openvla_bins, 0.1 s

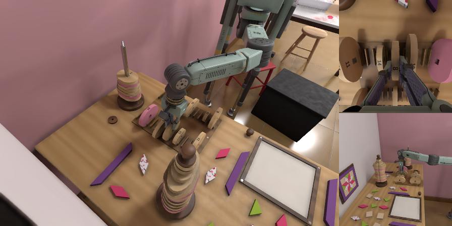R 11 47 772, -6 65 76, -82 -47 34, 15. Base. Camera 695, 6 -65 -76

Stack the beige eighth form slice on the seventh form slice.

128 125 124 128 128 128 18 128 128 128
